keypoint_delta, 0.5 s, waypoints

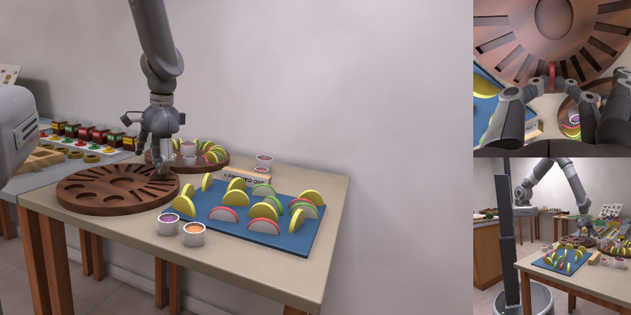R -194 282 783, -5 100 8, -52 -9 85, 6, tips 0 -16 176, 30 115 165, 0 13 179, -30 115 165. Base. Camera 333, 2 29 96, 100 -7 0

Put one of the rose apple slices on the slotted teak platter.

R500501500505500493496498507t500495500i500500499m500505500r500500499 B500500500
